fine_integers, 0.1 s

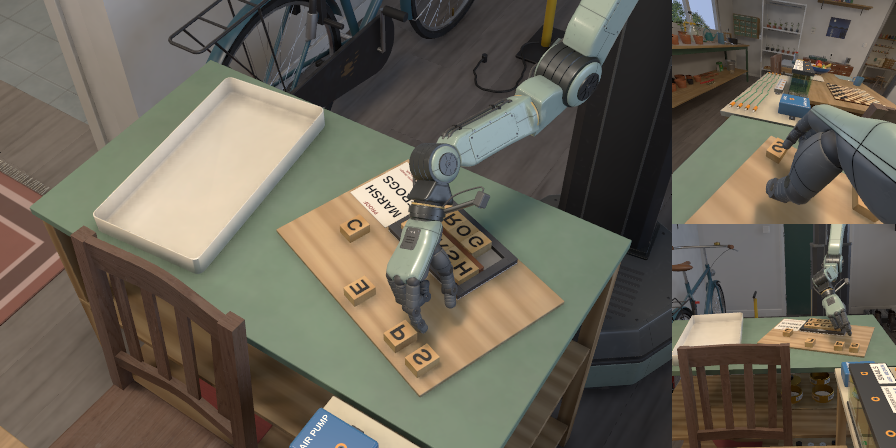R 769 -147 879, 20 42 -89, 96 -27 9, 36, tips 19 18 149, 19 95 150, 8 52 89, -14 48 79. Camera 1613 183 2130, -57 -35 -75, -46 88 -6
76876,-14721,87867,-22626,-17469,-6296,3641,1930,1785,14880,1938,9457,14972,822,5216,8919,-1353,4847,7948

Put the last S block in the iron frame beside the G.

80123,-14678,87455,-23538,-14689,-7487,3634,1947,1836,14880,1942,9459,14971,818,5190,8843,-1352,4803,7931
